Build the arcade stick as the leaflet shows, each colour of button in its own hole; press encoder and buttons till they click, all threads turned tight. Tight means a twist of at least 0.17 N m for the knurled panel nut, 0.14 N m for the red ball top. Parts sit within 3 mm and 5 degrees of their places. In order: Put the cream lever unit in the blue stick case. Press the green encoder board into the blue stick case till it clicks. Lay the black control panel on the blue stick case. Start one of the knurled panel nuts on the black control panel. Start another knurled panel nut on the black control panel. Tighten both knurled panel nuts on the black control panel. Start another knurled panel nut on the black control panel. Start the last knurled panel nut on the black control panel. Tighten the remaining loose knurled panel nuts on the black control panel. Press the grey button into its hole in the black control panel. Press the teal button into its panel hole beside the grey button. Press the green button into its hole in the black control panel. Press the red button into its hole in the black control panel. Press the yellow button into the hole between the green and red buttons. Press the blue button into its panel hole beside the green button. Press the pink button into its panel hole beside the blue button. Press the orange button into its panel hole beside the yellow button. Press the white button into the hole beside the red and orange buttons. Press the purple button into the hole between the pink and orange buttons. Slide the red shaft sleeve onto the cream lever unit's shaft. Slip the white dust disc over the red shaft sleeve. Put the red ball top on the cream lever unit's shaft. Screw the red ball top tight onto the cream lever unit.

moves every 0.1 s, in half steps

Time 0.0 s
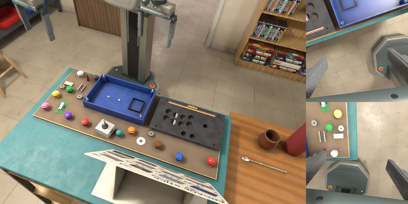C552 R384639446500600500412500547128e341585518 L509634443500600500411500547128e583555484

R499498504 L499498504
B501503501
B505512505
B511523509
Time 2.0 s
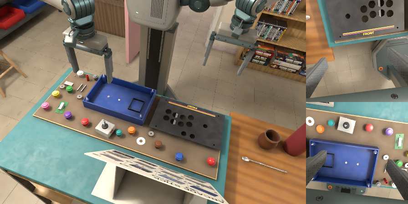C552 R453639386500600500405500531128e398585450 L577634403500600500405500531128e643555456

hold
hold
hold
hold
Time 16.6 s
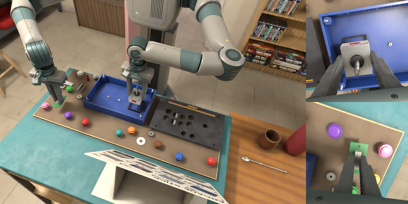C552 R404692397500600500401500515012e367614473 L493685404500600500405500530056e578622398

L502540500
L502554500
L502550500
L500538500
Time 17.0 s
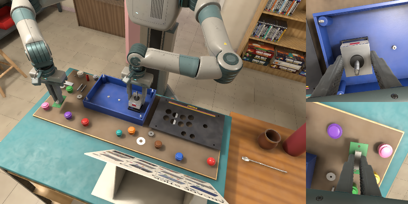C552 R404692397500600500401500515012e367615473 L493693404500600500405500530056e578626399

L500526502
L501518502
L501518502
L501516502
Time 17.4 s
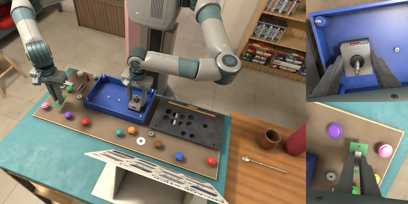C552 R404692397500600500401500515012e367614473 L493696404500600500405500530056e578629399

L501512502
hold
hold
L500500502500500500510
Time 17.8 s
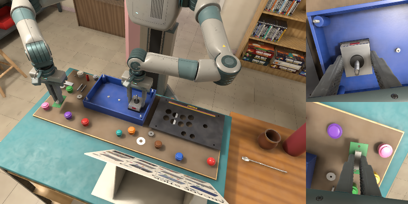C552 R404692397500600500401500515012e367614473 L493698404500600500405500530056e578629400

R501494502 L500496502
R505484503500504500500 L500490502
R513472505500510500500 L502478500
R536460513500528500500 L501456502
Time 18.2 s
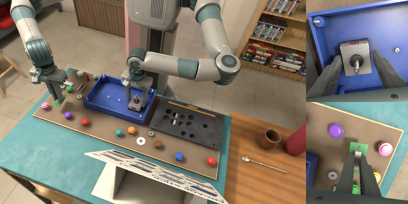C552 R405690397500600500402500518012e367614473 L493696404500600500405500530066e578629399

R561452519500548500500 L501434502
R590454528500572500500 L501410502
R611462533500592500500 L504398501500500500464
R627474538500604500500e534486463 L508410500500496500500
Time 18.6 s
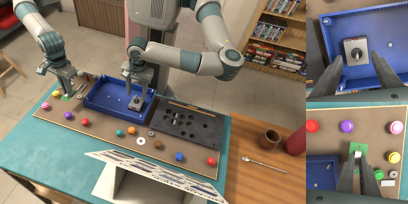C552 R419683401500600500416500554012e369611471 L493683404500600500405500530045e578622398

R632482540500610500500 L519432496500488500500
R636488543500610498500 L544460490500470500500
R636492543500612498500 L574482481500450500500
R636498543500612498500 L601500473500432500500
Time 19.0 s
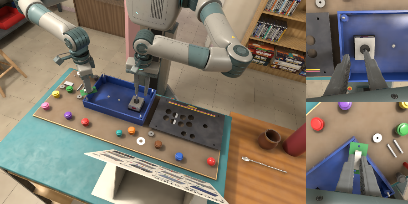C552 R440681407500600500462500592012e375609464 L500677402500600499401500513030e583618399

R634504540500612498500 L618512469500418500500
R625512538500604500500 L630520465500412500500
R609522534500592500500 L632526466500408500500
R580528527500568500500 L632528464500408500500e616504550
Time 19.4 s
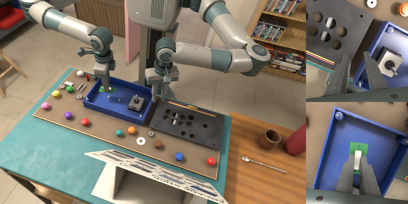C552 R457683411499600500511500599012e385611455 L517679397499600499404499472030e602619404

R551530518500544498500 L632530466500408498500e614506556
R526522510499524498500 L632530466500410498500e605502558
L630530465500410498500
L627528467500412500500
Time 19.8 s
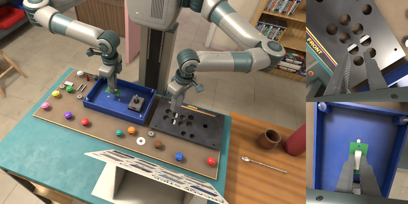C552 R464687413500600500530500595012e389614453 L538684390500600500430500429030e620620413

L618528469500416500500
L597522474498432500500
L573516480499450498500
L542508489499470498500
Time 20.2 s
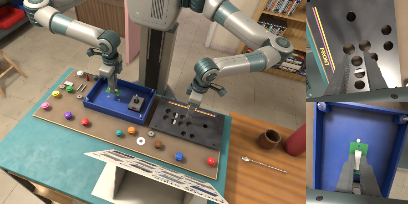C552 R465687414500600500530500595012e389615453 L556689385500600500466500406030e632620422

hold
hold
hold
hold
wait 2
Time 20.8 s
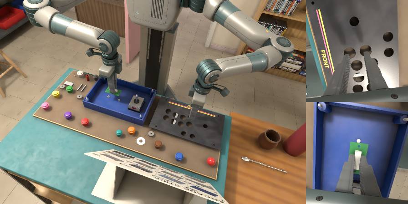C552 R464687413500600500530500595012e389615453 L558689385501600500470500405030e633620423

R497498503 L497496503
R495500503
hold
hold
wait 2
